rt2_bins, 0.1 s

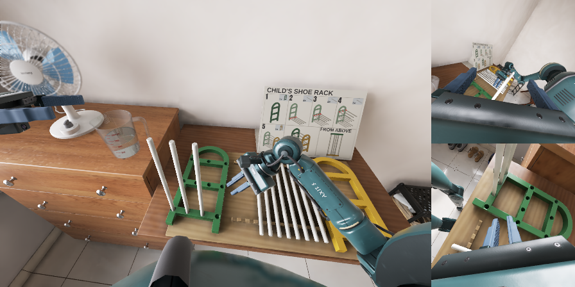R 400 -126 118, 11 59 -80, 91 26 32, 17. L 463 224 409, 6 -100 -7, -95 -8 29, 110. Base. Camera 111 -16 582, 73 -14 -67, -19 -98 0

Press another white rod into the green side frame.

0 135 117 127 113 121 140 215 128 128 128 128 128 128 0 128 128 128
